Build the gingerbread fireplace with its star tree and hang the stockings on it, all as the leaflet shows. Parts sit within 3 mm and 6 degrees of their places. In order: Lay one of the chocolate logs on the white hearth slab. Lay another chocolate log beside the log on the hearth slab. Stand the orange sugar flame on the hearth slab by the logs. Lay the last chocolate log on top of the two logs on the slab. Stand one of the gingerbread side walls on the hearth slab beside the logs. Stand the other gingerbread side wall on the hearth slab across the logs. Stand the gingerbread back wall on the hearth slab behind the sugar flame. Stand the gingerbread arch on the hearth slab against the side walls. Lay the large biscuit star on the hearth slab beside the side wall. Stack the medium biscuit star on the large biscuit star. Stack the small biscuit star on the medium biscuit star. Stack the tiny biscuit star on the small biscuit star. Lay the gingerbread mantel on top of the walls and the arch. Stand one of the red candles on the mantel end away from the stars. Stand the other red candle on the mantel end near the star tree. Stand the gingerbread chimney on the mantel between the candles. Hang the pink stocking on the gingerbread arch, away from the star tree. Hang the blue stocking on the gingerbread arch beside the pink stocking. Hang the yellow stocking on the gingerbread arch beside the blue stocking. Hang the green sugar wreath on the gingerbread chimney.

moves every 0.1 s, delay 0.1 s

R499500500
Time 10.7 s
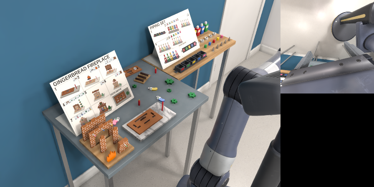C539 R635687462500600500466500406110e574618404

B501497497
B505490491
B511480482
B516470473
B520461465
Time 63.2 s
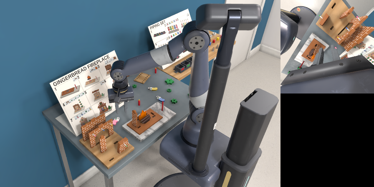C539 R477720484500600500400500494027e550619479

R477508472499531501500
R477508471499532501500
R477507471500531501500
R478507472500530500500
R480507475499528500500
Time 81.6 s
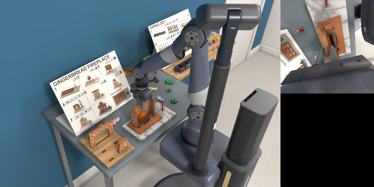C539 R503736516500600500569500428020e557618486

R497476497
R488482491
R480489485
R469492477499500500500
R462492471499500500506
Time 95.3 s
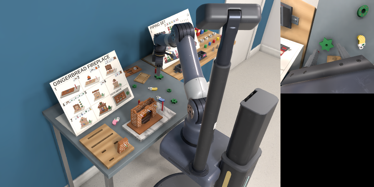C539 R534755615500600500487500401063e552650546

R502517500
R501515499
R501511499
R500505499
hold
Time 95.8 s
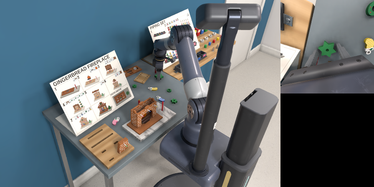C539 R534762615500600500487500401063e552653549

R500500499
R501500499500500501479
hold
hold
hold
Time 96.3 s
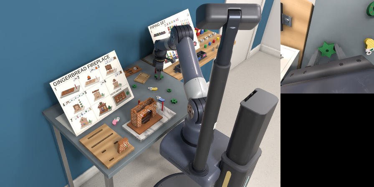C539 R534762615499600500487500401047e552653549

hold
hold
R500491498
R500485494500499500500
R500484482500495500500
R500487470500491500500
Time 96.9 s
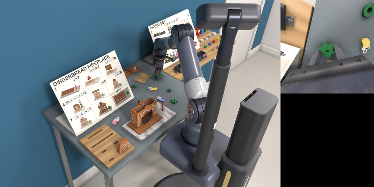C539 R534757612499600500490500401046e552649545

R500486458500487500500
R500486451500485500500
R500485447500484500500
R500485447499484499500
R500485447499484499500
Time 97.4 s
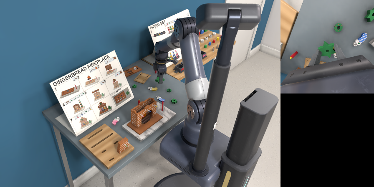C539 R534751589499600500514501401046e553636532

R500485446499483500500
R500485446500483500500
R500485447500484500500
R500485447499484500500
R500485447499484500500
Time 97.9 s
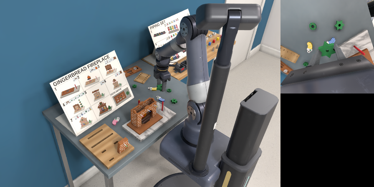C539 R533743560500600500544500410046e557623510

R499486449499484500500
R499487452499485500500
R500490460499488500500
R501494470499491500500
R500502483499494500500
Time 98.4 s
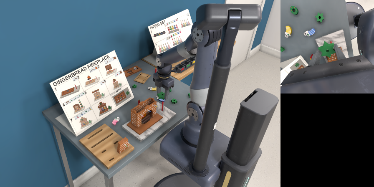C539 R532737534500600500567500426046e566617486

R499508492
R500507497
hold
hold
hold
hold
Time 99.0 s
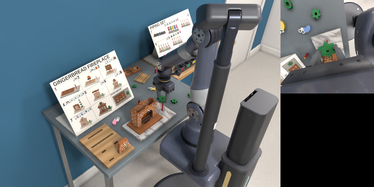C539 R532739531500600499569499427046e565617486

hold
R500501501
hold
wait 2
R502504501501500501500
R503508501
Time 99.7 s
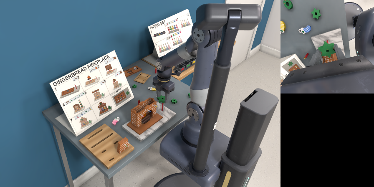C539 R532739532500600500569500427046e565617487

R502509501
R501508500
R501510500
R501514500
R500519500
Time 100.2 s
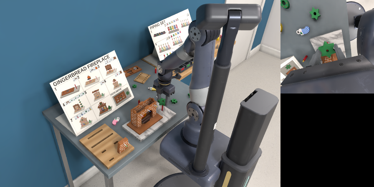C539 R533746532500600500569500427046e561618492

R500522500
R500522500
R501520500
R501515500
R501510500
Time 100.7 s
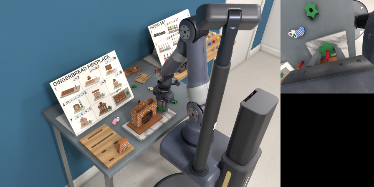C539 R533756532500600500569500427046e555621501

R500504500
R500501500
hold
hold
R501500500500500500511
hold
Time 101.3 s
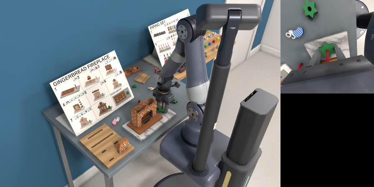C539 R533758532500600500569500427048e553622504

hold
hold
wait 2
R501492500
R502485502500501500500
R508486506500505500500
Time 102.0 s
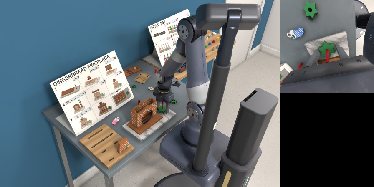C539 R533756532500600500569500427057e554622503

R516490512500509500500
R524492519500515500500
R532492525500520500500
R537493528500523500500
R539494530500524500500
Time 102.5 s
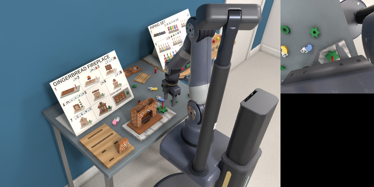C539 R547750543499600500543501410057e563620501

R540495531500525499500
R541498532500527499500
R540501532500527499500
R539504531500527499500
R536505527500524499500
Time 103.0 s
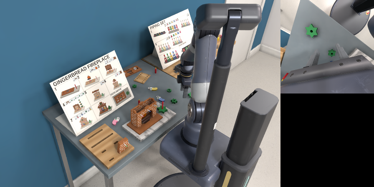C539 R567749558499600500501500400057e569621508

R530506523500521499500
R521505517500516499500
R514504511500510500500
R507501505500505500500
R502500501
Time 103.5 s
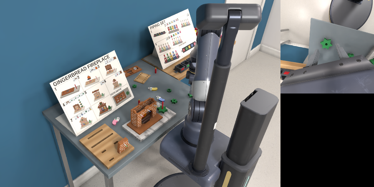C539 R580752567499600499471499404057e575625517

R500500500
hold
R500501500
R501506499
R501512499501499499500
R501517499
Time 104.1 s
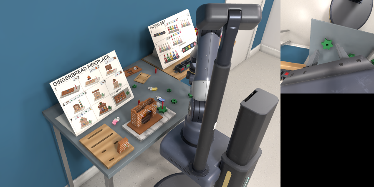C539 R580753567500600500470499404057e575626518

R500519499
R500516499
R500511500
hold
R500501500
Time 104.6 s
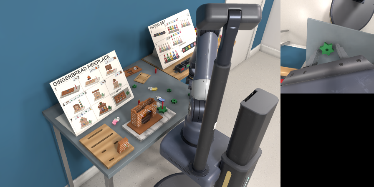C539 R580762567500600500471500404057e576630526

hold
R500500499500500500479
hold
hold
hold
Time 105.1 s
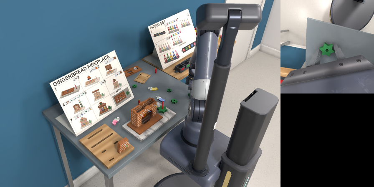C539 R580762567500600500471500404041e576630525

hold
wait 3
R499493499
R497486497500498500500
R490484492500493500500
R482486486500488500500
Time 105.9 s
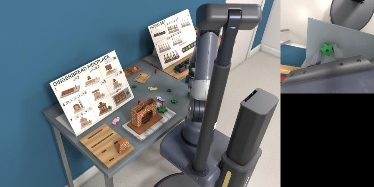C539 R578758565501600500476500403040e574627521

R474486479500483500500
R468484475500480501500
R464483473500477501500
R463482472499476500500
R464482471499477500500
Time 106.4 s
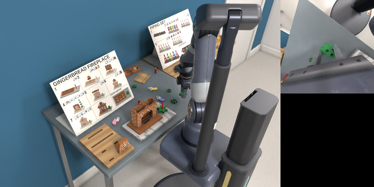C539 R561749553501600500514500401040e567621505

R464482471500477501500
R463482472499476501500
R464483473499477501500
R466484474499479501500
R469485476500480501500
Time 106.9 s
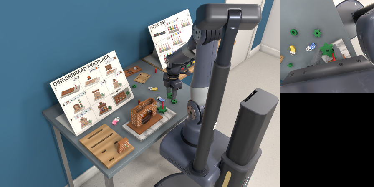C539 R543740539500600500550500414040e565618491

R476489482500484501500
R482495487499489500500
R489503493499494500500
R495508497499497500500
R499506499
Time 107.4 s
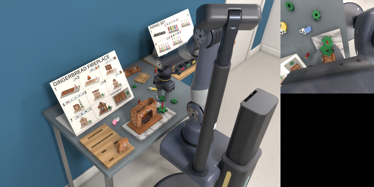C539 R532738531500600500568500427040e566617485

hold
hold
hold
R501505500501500501500
R502509501
R502510501
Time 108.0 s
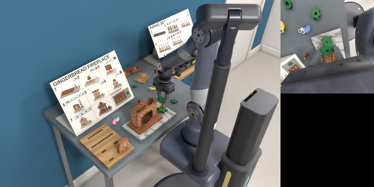C539 R532741531499600500569501427040e564617488

R501509501
R501512500
R500517500
R500520500
R501521500
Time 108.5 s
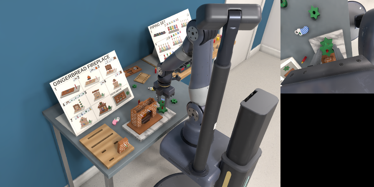C539 R533748531499600500569501427040e561618493

R501517500
R500511500
R500506499
hold
hold
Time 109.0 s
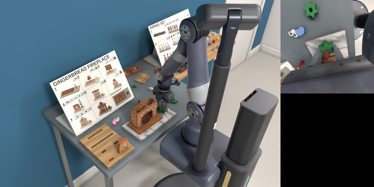C539 R533755531499600501569501427040e555621500

R501500500500500500511
hold
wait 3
R500499500
hold
hold
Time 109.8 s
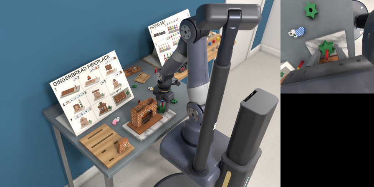C539 R533755531500600501569501427051e555621500

hold
R501492501
R502485503
R507484510
R513488520
R521493530
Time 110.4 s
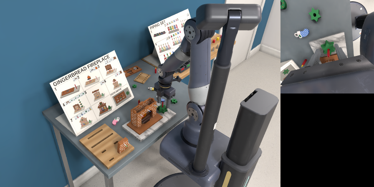C539 R536749536499600501569501427051e560619496

R526497536500501500500
R528504534
R527510529500501499500
R521511521
R514508514
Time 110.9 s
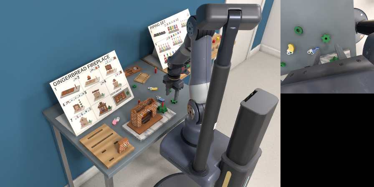C539 R549751552499600500568500426051e562622507

R507504506
hold
hold
hold
hold
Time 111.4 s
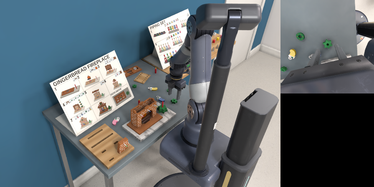C539 R551752553500600500568500426051e563622509

R502506500
R503512500
R503517500
R501518500
R500516499
R500511499
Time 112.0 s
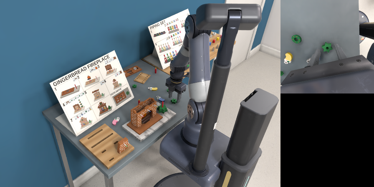C539 R552759554500600500568500426051e561625516

R501505500
hold
hold
R500500500500500500479
hold
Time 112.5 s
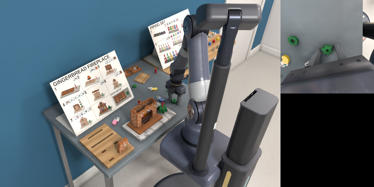C539 R552762553500600500568500426051e561627519

hold
R500499500
hold
hold
hold
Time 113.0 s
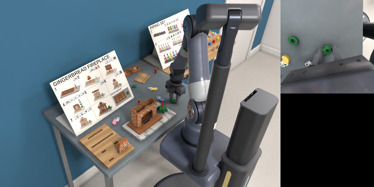C539 R552762554500600500568500426034e561627519

hold
R500491498
R498482496
R494473488
R490468481500499500500
R484464474
R479466471
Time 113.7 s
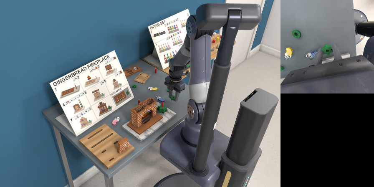C539 R549751549500600501568500427034e562621505

R474471470
R472478471
R475486477499499501500
R481493483
R488502491
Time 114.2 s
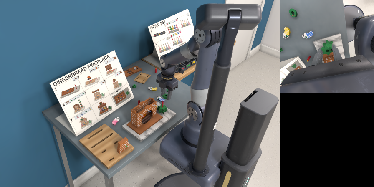C539 R535737533500600501569501428033e567617484

R494508496
R498507498
hold
hold
hold
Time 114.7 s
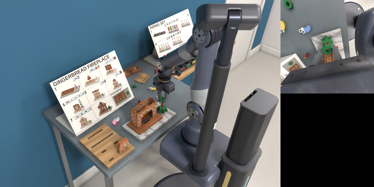C539 R532739531499600500569500428033e565617486

R501505501
R502509501500500499500
R502511501
R501511500
R500515500
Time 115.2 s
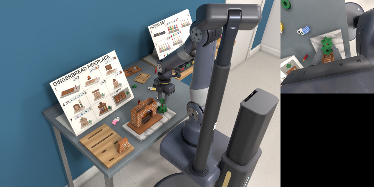C539 R533743531500600500569500428034e562618490

R500519500
R501517500
R501512500
hold
R500502500
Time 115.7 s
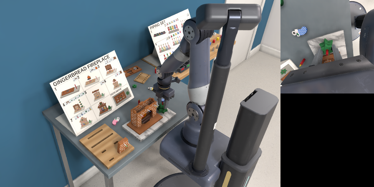C539 R533751532500600500569500428033e558619496

hold
hold
R501499500500501500511
hold
R500500500500500500500
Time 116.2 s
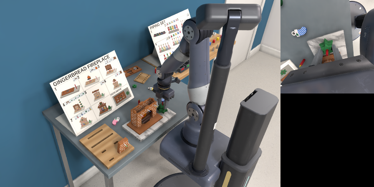C539 R533751531500600500568500427039e557619497

R500500500
hold
hold
R500491501
R500482503500501500500
R498474511500503500500
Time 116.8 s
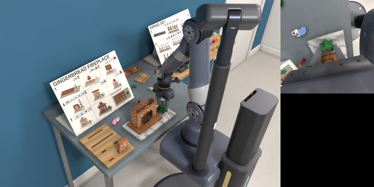C539 R533748532500600500568500427044e560618494

R495472520500506500500
R490477527500507500500
R485486530500507500497
R478498535500507500500
R473508538500507500500
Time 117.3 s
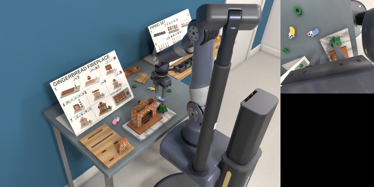C539 R529737543500600500561500421044e561618493

R469514540500506500500
R468514541500506501500
R468514541501506501500
R469513541501506501500
R469513540500506500500
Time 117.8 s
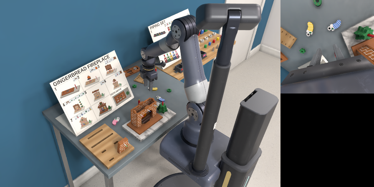C539 R512744565500600500551500414041e547627514

R469513540500507500500
R471512536501506501500
R475510532501505501500
R482507523
R489505515500502500500
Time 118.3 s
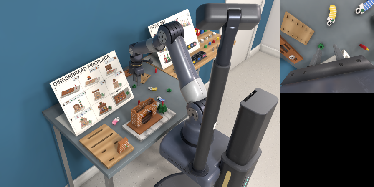C539 R497750585500600500541500409041e535642529

R496502507
R499500502501501501500
hold
hold
hold
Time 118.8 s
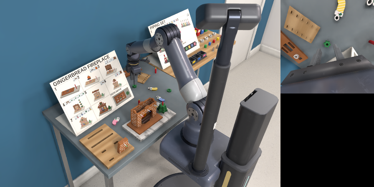C539 R493752590500600500539500408041e533645532

hold
R502499499
hold
hold
R501499499
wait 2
R502505500
R502512500500499500500
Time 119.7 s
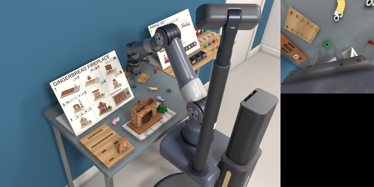C539 R494752589500600500539500408041e533645532

R502517500
R501518500
R501515500
R501510500
R501504499500500500500
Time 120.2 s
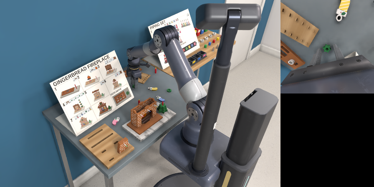C539 R494761590500600500540500408041e531649535

R501501499
hold
R501499500500500500480
hold
hold
